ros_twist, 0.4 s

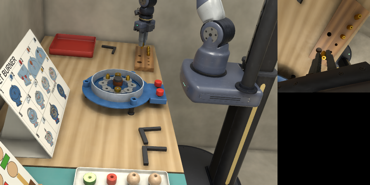R 340 -275 117, 0 0 -100, -70 -71 0, 16. Base. Camera 486 1201 701, -9 -86 -51, -99 4 11

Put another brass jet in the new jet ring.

twist: {linear: {x: 0.166, y: 0.148, z: 0.025}, angular: {x: 0.00, y: 0.00, z: 0.53}}
gripper: {position: 0.000}
cmd_vel: {linear: {x: 0.000, y: 0.000}, angular: {z: 0.000}}
